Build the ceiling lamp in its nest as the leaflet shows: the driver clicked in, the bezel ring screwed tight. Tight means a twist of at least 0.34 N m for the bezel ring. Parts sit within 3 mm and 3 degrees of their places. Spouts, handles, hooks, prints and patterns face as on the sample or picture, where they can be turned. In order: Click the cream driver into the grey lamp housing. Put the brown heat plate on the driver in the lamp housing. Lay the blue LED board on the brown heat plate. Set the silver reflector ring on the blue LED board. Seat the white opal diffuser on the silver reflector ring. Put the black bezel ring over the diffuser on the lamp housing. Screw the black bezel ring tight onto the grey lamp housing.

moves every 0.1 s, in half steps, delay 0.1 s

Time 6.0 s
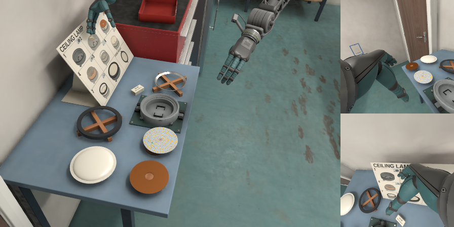C544 R439640507514573433412540525096t515488623i521606624m504606625r487607622e457586623 L554646449459589481527532591096t515512623i521394624m504394625r487393622e629581549

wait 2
Li501500500r500511501
Li502500500m501500500r500542494
Li502500500m502500500r502563467
Lr503549448
Lr502522457
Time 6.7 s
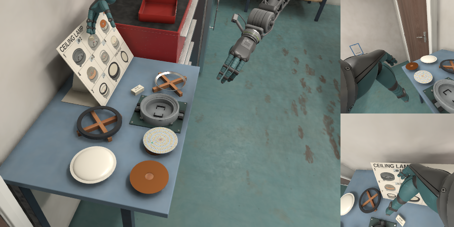C544 R439640507514573433412540525096t515488623i521606624m504606625r487607622e457586623 L554646449459589481527532591096t515512623i523395624m505394625r488451601e629581549

Lr501503478
Lr500500492
Lt500499500i500501500m500501500r500499496
R507502497502498498500 L496502509500502498500t500488501i500515501m500512500
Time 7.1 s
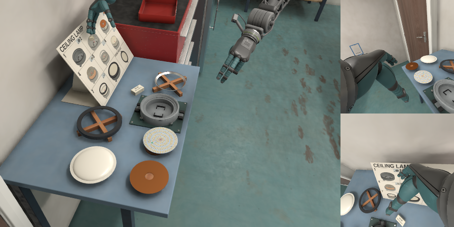C544 R439640507514573433412540525096t515488623i521606624m504606625r487607622e457586623 L554646449459589481527532591096t515512623i523395624m506394625r490460567e629581549

R518504493505496495500 L489502526501506494500
R535506488510492492500 L477506547504514491500t500486501i501513500m500512500
R550510483512490488500e485510471 L469508565505520485500t500488500i501511500m500512500
R559510479515488486500e479512461 L463510578505522483500t500487500i500505500m500512500
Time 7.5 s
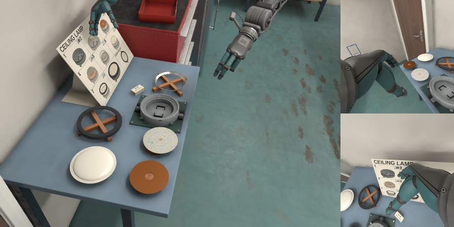C544 R445641505521576438413543524096t515488623i521606624m504606625r487607622e456587619 L550647456463592485535529589073t515497624i524411625m506408625r490460566e631581552

R559510479517486485500e480514456 L457512588505524485500t500495500i500505500m500506500
R565510478517484485500e493514452 L459514590505526487500t500496500i500504500m500505500
R565510478517484485500e505514450 L459514588502528488500t500495500i500504500
R565508478517486485500e498512447 L457514590500528490500t501479497i499510499m500510498r500500498
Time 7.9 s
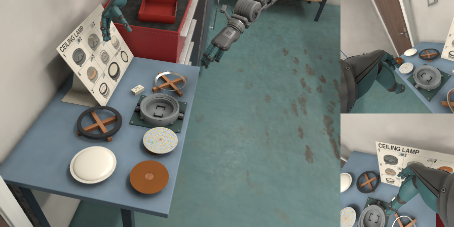C544 R457643502533579449415549521096t515488623i521606624m504606625r487607622e454589612 L543649473471595493551522583057t515489624i524418625m506417625r490460566e632580555

R565508478517486485500e486510442 L457512590500528492500t500492499i499505499m500505499r500500499
R563506479517484485500e492508444 L457512590499528496500t500505500i500498500m501498500r500500501
R565506480517484485500e491506441 L459514590499530496500
R563504481517486485500e493504442 L459514588498530498500m500497501
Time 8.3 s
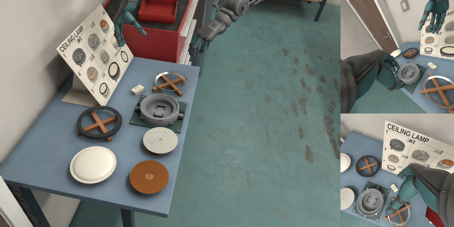C544 R473646497548581466419556519096t515488623i521606624m504606625r487607622e452592597 L533653495476597499571518568045t515482624i523422625m506421625r490460566e633580558

R556504482515488486500e498502447 L462512580498528500500
R549502487512490488500e496500457 L471508566498524500500
R536502491510492492500e492498466 L479506549498516500500
R518500493e494498478 L485504528500510500500
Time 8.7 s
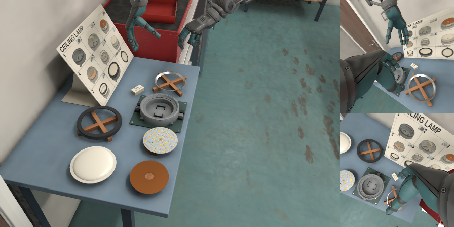C544 R485646494558579478423561518096t515488623i521606624m504606625r487607622e451592587 L526655511478597501583519553051t515486624i524420625m506420625r490460566e633580558

R506500499502498498500
L500500500
hold
hold
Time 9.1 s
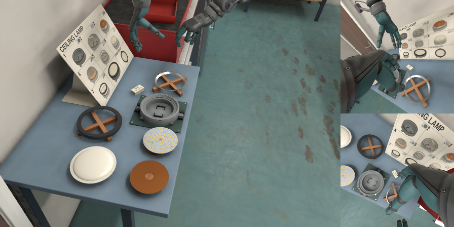C544 R487646494559578480424562518096t515488623i521606624m504606625r487607622e451592586 L524655514478597502584518550051t515486624i524420625m506420625r490460566e633580557

B503500499
B509500495
B519500491
B529500486
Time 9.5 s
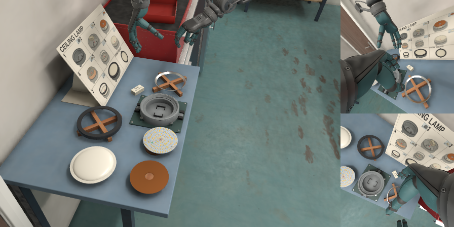C544 R485646491559578480424562520096t515488623i521606624m504606625r487607622e450592583 L523656511478597502585518549051t515486624i524420625m506420625r490460566e632580552

B538501482
B546501478
B552502475
B558504472
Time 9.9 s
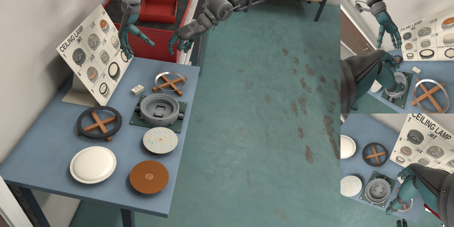C544 R475646475557578476425562524096t515488623i521606624m504606625r487607622e447592569 L514655492478597504588519544051t515486624i524420625m506420625r490460566e626580526

B563505469
B566506468
B567509467
B567511467
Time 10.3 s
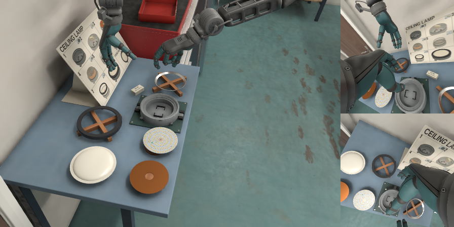C544 R461646452555578470428562531096t515488623i521606624m504606625r487607622e442592549 L502655465478597506592519535051t515486624i524420625m506420625r490460566e617580489

B566511468
B564512469
B559514471
B554514473
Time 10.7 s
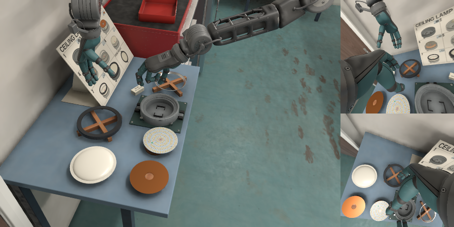C544 R448646430552578465431562538096t515488623i521606624m504606625r487607622e438592528 L490655439479597508595519526051t515486624i524420625m506420625r490460566e606580452

B548513476
B540512479
B532510484
B523508488
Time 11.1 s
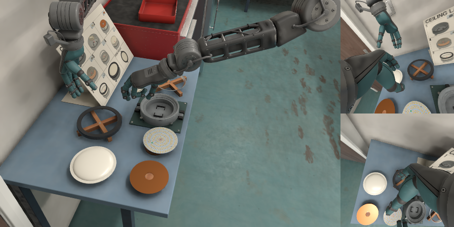C544 R440646416549578462434562542096t515488623i521606624m504606625r487607622e436592514 L482655422479597509596518520051t515486624i524420625m506420625r490460566e599580427

B514505492
B506502497
hold
hold
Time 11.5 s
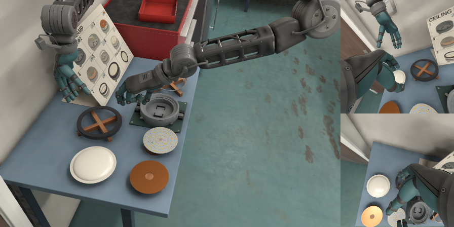C544 R438646413549578461435562543096t515488623i521606624m504606625r487607622e436592511 L480655419480597510596518519051t515486624i524420625m506420625r490460566e597580422

hold
hold
hold
R500504500 L500504500
R500514500e500514500 L500514500e500514500
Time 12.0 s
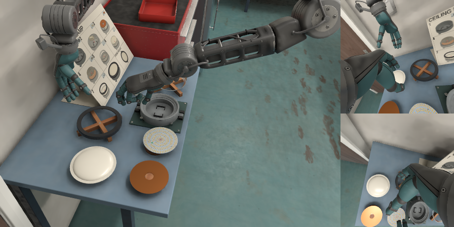C544 R438646413549578461435562543096t515488623i521606624m504606625r487607622e436592511 L480655419479597510596518519051t515486624i524420625m506420625r490460566e597580422

R500528500e500530500 L500528500e500530500
R500540500e500540500 L500540500e500540500
R500550500e502542500 L500550500e498542500
R500550500e502542500 L500550500e498544500
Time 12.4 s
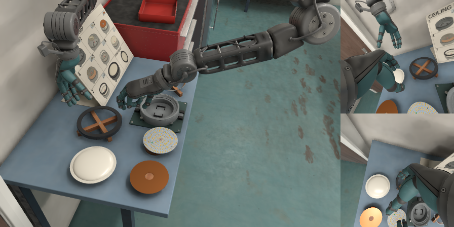C544 R438653413549578461435562543096t515488623i521606624m504606625r487607622e436600511 L480663419480597510596518519051t515486624i524420625m506420625r490460566e597588422

R500546500e500542500 L500546500e498542502
R500540500e500540500 L500540500e500542500
R500538500e500540500 L500538500e500540500
R500538500e500540500 L500538500e500540500
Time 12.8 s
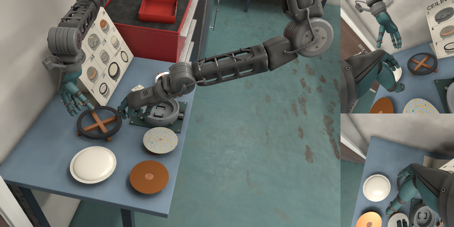C544 R438664413549578461435562543096t515488623i521606624m504606625r487607622e436609511 L480673419479597510596518519051t515486624i524420625m506420625r490460566e597597422

R500538500e500540500 L500540500e500540500
R500540500e500540500 L500540500e500540500
R500540500e500540500 L500538500e500540500
R500536500e498540500 L500534500e502540500
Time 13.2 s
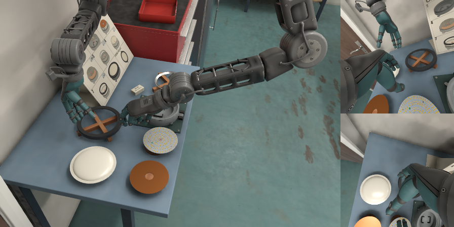C544 R438672413549578461435562543096t515488623i521606624m504606625r487607622e436617511 L480681419479597510596518519051t515486624i524420625m506420625r490460566e597605422

R500524500e498538500 L500524500e504536499
R500510500 L500512500
hold
hold
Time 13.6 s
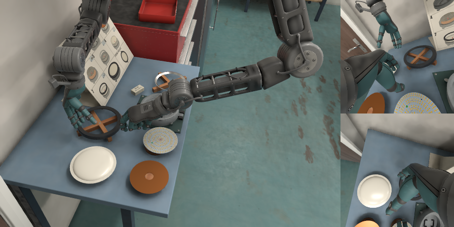C544 R438676413549578461435562543096t515488623i521606624m504606625r487607622e436623511 L480686419479597510596518519051t515486624i524420625m506420625r490460566e597610422

hold
hold
R512500492503498496500 L498502520498508500500
R524500480506494491500e489500471 L496506544498516502500
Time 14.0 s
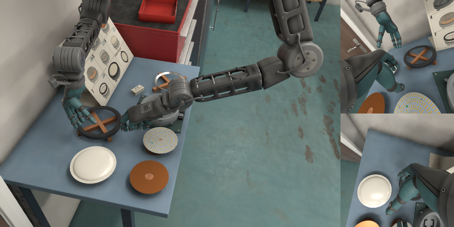C544 R438676413549578462435562543096t515488623i521606624m504606625r487607622e436622511 L480686419480597509597518518051t515486624i524420625m506420625r490460566e597610422

R540500469507490485500e472494454 L493508568497524504500
R548500462509486483500e464488442 L489510590495530503500
R554498463512484482500e467484435 L489512602494534501500
R553498465512484480500e471482436 L492512606494536501500
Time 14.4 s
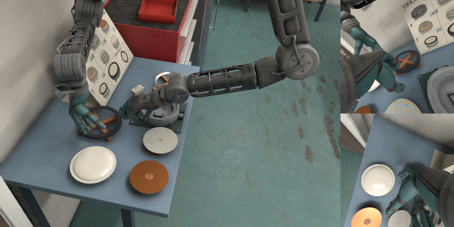C544 R449676405562574473439567542096t515488623i521606624m504606625r487607622e430620498 L478688439480597510598520495051t515486624i524420625m506420625r490460566e594612422

R553496467512486480500e475480436 L492510608494536501500
R555494470512486482500e477478437 L492510608494536499500
R552492473512484482500e481476437 L492510608494534499500
R550492475512484482500e487474441 L492508608494534497500
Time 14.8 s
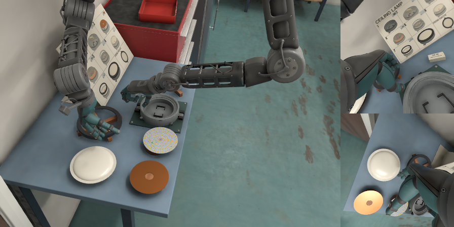C544 R461675399574566486444572542096t515488623i521606624m504606625r487607622e425615484 L477690462483598510593519468051t515486624i524420625m506420625r490460566e586615423

R549490479512486482500e497476442 L491508610495534495500
R548490481509486483500e512480447 L490506608493534495500
R544490482509486483500 L491506604491532494500
R542490483511486486500 L492504598491530492500
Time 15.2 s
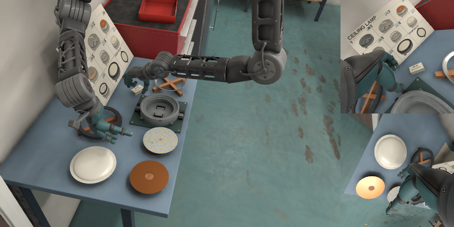C544 R471673395582557497449575542096t515488623i521606624m504606625r487607622e425612475 L475692483488599509584514448051t515486624i524420625m506420625r490460566e578619426

R533490486508490489500 L494504576493522495500
R522492490505494493500 L495502550496514497500
L499502526498508498500
R502500498500498498500
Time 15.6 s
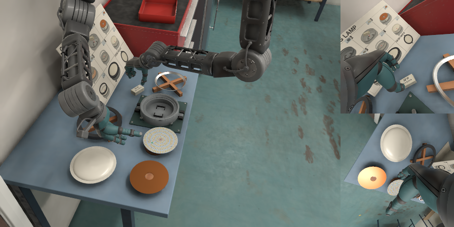C544 R477670393586551506452576543096t515488623i521606624m504606625r487607622e431609467 L474693498493600505575508435051t515486624i524420625m506420625r490460566e567622432

hold
hold
L500520498t500499500
L500538500t500490499i500504500m500505499r500500499
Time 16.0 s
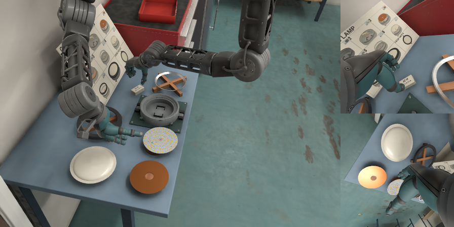C544 R477670393586550506452577543096t515488623i521606624m504606625r487607622e431609467 L474694498493600505575508435051t515486624i524420625m506420625r490460566e567622432

L500550500t500495500m500505500r500501500
L498554500t501488499i500506500m500506499r500500499
L498548500t502474494i499514498m500513497r500500497
L500538500t500495500i500504500m500504500r500500499
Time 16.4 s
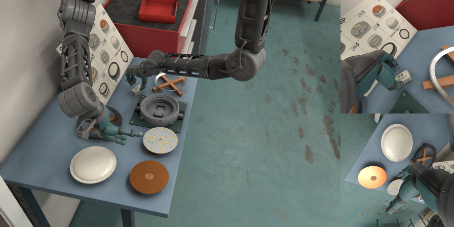C544 R477671393586550506452577543096t515488623i521606624m504606625r487607622e431609467 L474704498493600505575508435034t516475623i523426625m506426625r490460565e564623434

L500522500t499512502i500496500m500496501r500500501
Lt499502501i500501500m500500501
Lt500495500i500504500m500503500r500499500
Lt500490498m500505499r500500498
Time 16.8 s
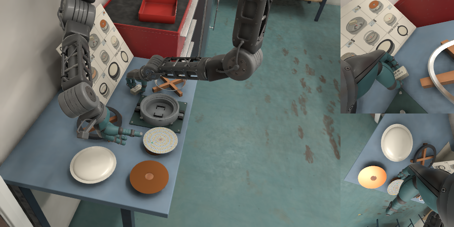C544 R477671393586550506452577543096t515488623i521606624m504606625r487607622e431609467 L474708497493600505575508435029t515473624i523429625m506429625r490460565e562623434

Lt501492498i500505499m500504499r500500497
Lt501491498i500506499m500505499
Lt501490498m500506499
Lt501489498i499506499r500499499
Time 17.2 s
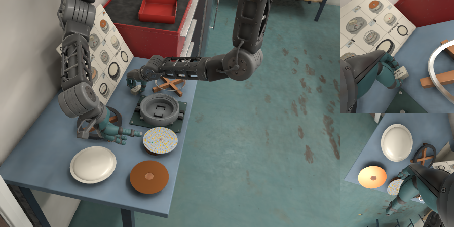C544 R477671393586550506452577543096t515488623i521606624m504606625r487607622e431609467 L474708498493600505575508435026t515472624i524431625m506431625r490459562e562623434

Lt501487497i499507499m500507498
Lt501485496i499508498m500508498r500500499
L500496500t501484495i499509498r500500499
L500482500t502483495i499510498m499509497
L502466500t502481495
L507446493500496500500t502480494m499510497r500500499
